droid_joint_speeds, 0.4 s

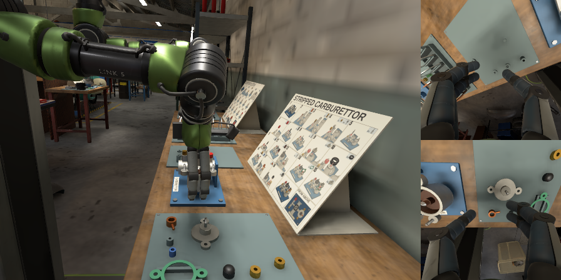R joints 3 -8 93 38 -92 78, 401 -174 94, 2 -2 -100, 13 -99 2, 53, tips 0 -36 145, 12 35 147, -12 35 147. L joints 5 -8 104 20 -113 51, 396 238 145, 15 18 -97, -62 -75 -23, 40, tips 0 29 146, 12 -28 146, -12 -28 146. Torso joints 826. Base. Camera 388 -641 331, 8 96 -28, 100 -7 6

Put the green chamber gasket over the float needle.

[0.82, 0.07, -0.15, 0.02, -0.05, -0.13, 0.57, 0.000, 0.000, 0.000, 0.000, 0.000, 0.000, 0.000, 0.000, 0.000, 0.00, 0.00, 0.00, 0.00, 0.00, 0.00, 0.68, 0.000, 0.000, 0.000, 0.000, 0.000, 0.000, 0.000, 0.000, 0.000, 0.000, 0.000, 0.000, 0.000]
